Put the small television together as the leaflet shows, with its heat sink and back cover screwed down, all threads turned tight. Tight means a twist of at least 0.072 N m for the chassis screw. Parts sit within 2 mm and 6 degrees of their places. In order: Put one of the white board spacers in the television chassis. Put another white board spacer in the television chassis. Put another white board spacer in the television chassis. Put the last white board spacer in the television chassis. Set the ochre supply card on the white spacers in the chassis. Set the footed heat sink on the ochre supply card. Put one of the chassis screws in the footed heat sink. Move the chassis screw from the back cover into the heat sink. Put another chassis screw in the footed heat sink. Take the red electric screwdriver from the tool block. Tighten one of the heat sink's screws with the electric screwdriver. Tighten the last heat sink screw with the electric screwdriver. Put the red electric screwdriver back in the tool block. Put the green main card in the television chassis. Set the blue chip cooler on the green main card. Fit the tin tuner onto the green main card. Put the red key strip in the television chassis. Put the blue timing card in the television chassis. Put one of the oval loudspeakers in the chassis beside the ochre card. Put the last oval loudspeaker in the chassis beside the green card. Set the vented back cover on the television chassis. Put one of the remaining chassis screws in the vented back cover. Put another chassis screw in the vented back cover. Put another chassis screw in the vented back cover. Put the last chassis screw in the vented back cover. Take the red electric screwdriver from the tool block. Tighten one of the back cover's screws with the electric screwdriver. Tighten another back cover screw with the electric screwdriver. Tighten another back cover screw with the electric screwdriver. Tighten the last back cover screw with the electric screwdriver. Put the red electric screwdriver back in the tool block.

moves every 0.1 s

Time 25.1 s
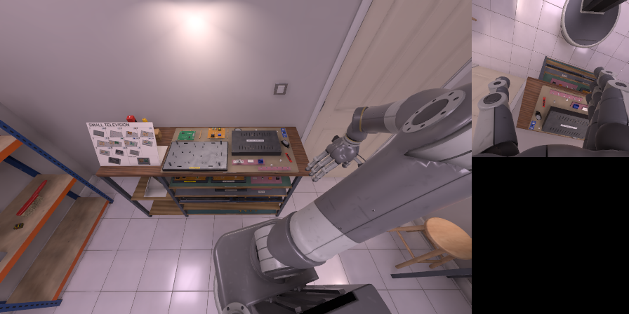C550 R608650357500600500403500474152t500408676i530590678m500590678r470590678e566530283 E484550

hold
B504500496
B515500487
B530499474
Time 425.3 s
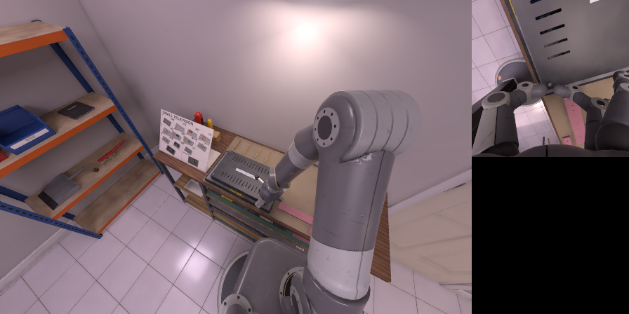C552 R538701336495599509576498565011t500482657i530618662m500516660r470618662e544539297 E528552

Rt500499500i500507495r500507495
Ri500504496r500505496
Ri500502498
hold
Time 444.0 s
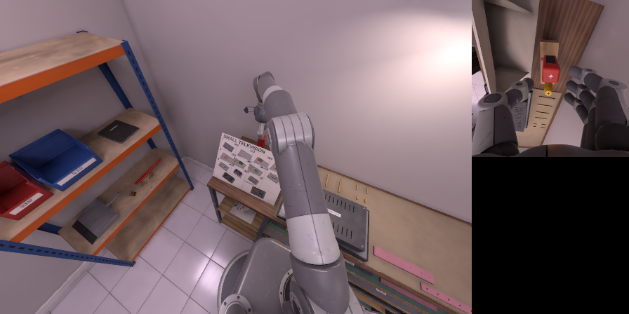C552 R538655419511599499533498594062t500456676i530542678m500542678r470542678e532570323 E528552

hold
hold
hold
hold
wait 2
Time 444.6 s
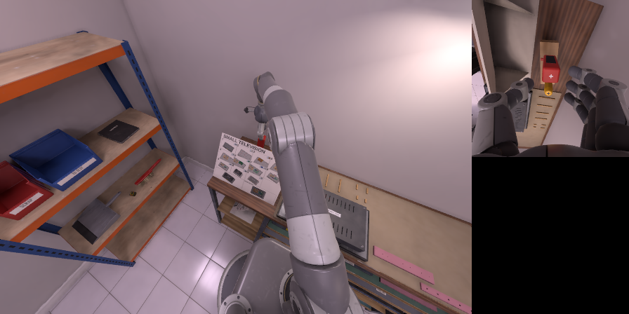C552 R538655419510599499533498594062t500456676i530542678m500542678r470542678e533569323 E528552

R501508501500501499500
R501517502500502499500
R501525501500502500500
R501530500
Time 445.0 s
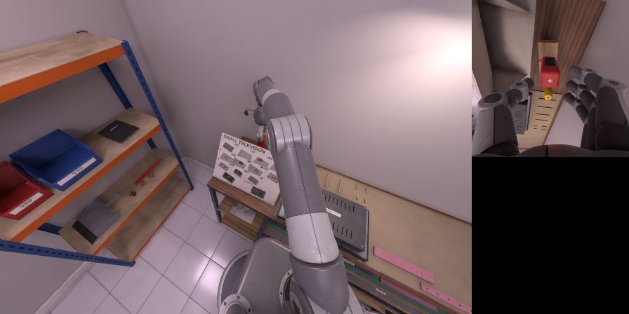C552 R539662420511599498535498594062t500456676i530542678m500542678r470542678e532572324 E528552

R501529500
R500526500
R500521500
R500515500
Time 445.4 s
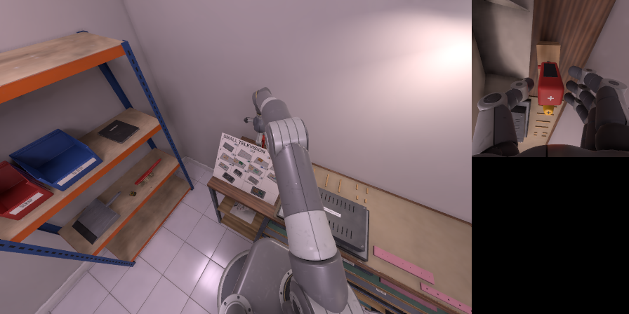C552 R539674420511599498535498594062t500456676i530542678m500542678r470542678e532576326 E528552

R500508499
hold
R500499500
hold
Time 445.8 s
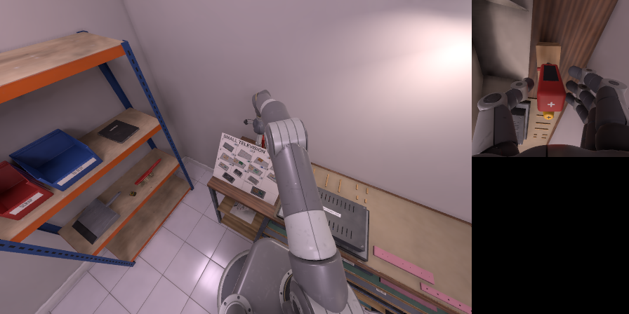C552 R539676420511599499535497594062t500456676i530542678m500542678r470542678e532576326 E528552

Rt500504500i500496500m500496500r500496500
Rt500505500m500495500r500495500
Rt500505500i500496500
Rt500505500i500496500m500495500r500495500
Rt500505500i500496500m500495500r500495500
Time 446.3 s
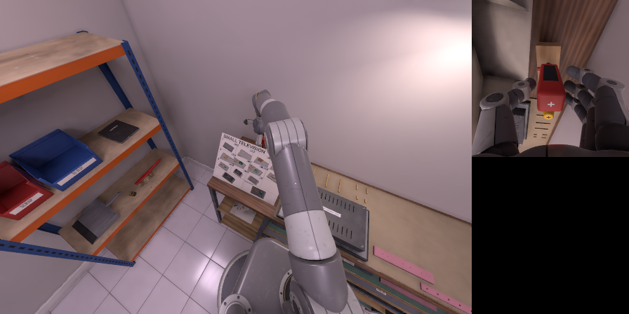C552 R539676420511599499535497594053t500460676i530538678m500537678r470537678e532576326 E528552

Rt500505500i500496500m500495500r500495500
Rt500505500i500496500m500495500r500495500
Rt500506500i500496500m500495500r500495500
Rt500506500i500496500m500495500r500495500
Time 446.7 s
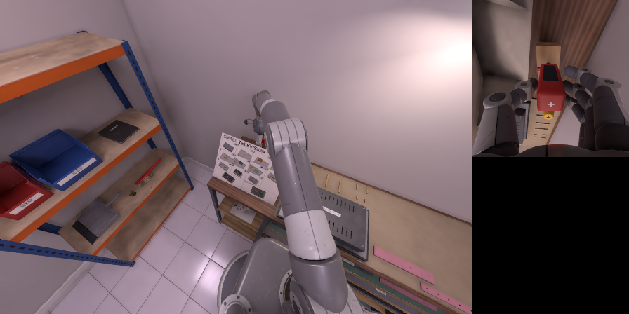C552 R539676420511599499535497594042t500466676i530533678m500531678r470531678e532576326 E528552

Rt500502500i500496500m500495500r500495500
Rt500500499i500496500m500499500r500495500
Ri500496500r500495500
Ri500496500r500495500
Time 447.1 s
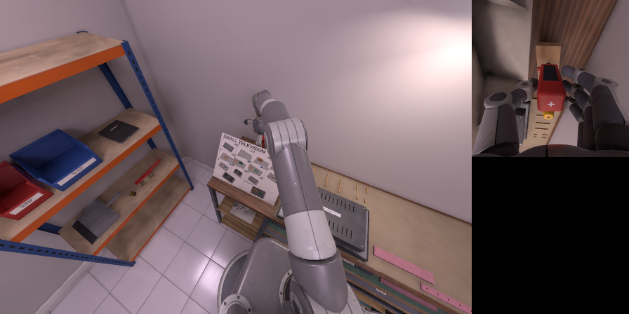C552 R539676420511599499535497594040t500466676i530528678m500529678r470525678e532576326 E528552

Ri500496500r500495500
Ri500496500r500495500
Rt500500501i500496500r500495500
Ri500496500r500495500
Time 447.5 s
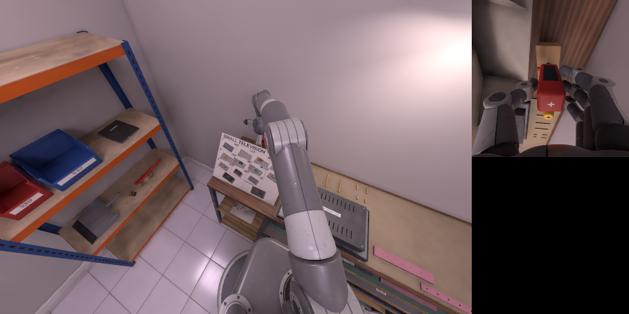C552 R539676420511599499535497594040t500466676i530524678m500529678r470520678e532576326 E528552

Ri500496500r500495500
Ri500496501r500495500
Rt500500499i500496500r500495500
Ri500499500r500495500
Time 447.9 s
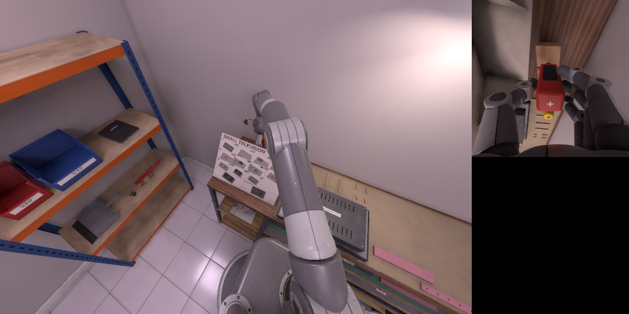C552 R539676420511599499535497594041t500465677i530520678m500529678r470515678e532576326 E528552

Ri500501500r500494500
Rr500494500
Rr500494500
Rt500511498i500494498m500494499r500496498
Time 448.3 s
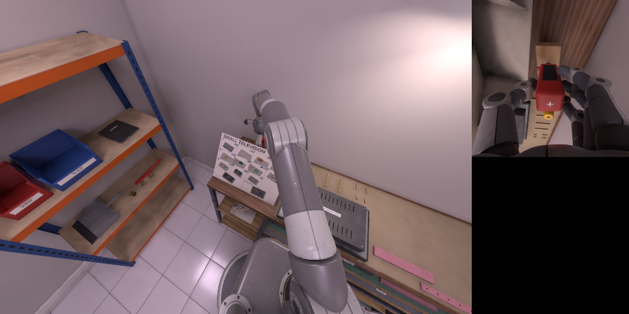C552 R539676420511599499535497594041t500464676i530521678m500529678r470510679e532576326 E528552

Rt500521494i500488496m500489497r500492496
Rt500522494i500488496m500489497
Ri500486496m500487497r500493497
Rt500520493m500486496r500496498
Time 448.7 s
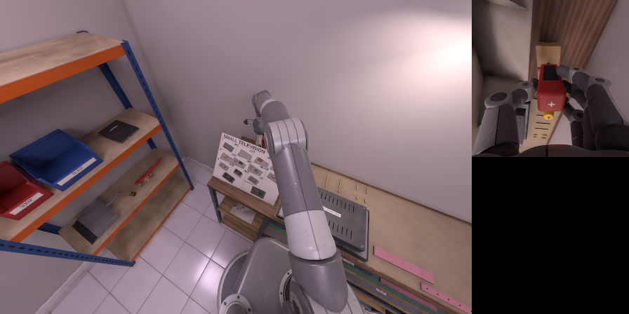C552 R539676420511599499535497594036t500469675i530519678m500528678r470504676e532576326 E528552

Rr500497499
Rr500498500
R501498500
R501490500
R500479500t500521493m500485496r500497499
